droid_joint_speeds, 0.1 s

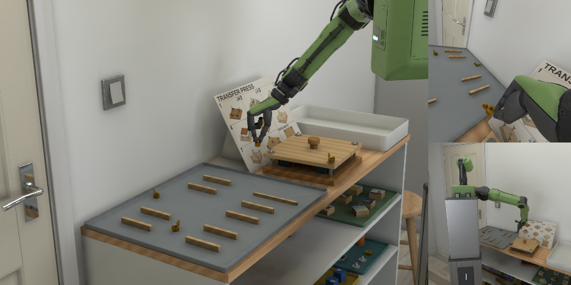R joints -48 76 79 13 90, 320 -547 127, 10 18 -98, 98 -17 7, 0, tips 15 39 124, 16 54 126, 6 44 66, -10 42 59. Torso joints 909. Base. Camera 631 1408 766, -8 -95 -31, -100 9 -2

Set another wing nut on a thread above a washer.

[-0.21, 0.09, -0.42, 0.63, -0.03, 1.00, 0.000, 0.000, 0.000, 0.000, 0.000, 0.000, 0.000, 0.000, 0.000, 0.000, 0.000, 0.000, -0.002, 0.000, 0.000, 0.00]
